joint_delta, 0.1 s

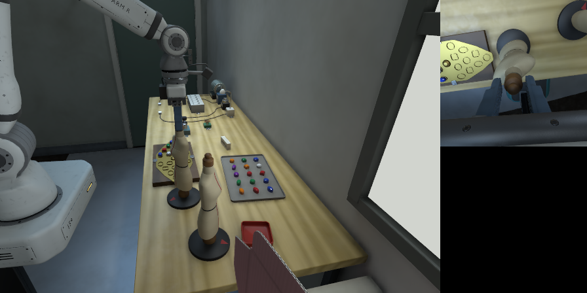R joints -16 7 116 0 57 -166, 462 116 278, 0 0 -100, 3 -100 0, 32. Torso joints 560. Base. Camera 490 -572 562, 12 88 -47, 99 -13 1

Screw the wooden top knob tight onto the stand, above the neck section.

R500500500500500482500
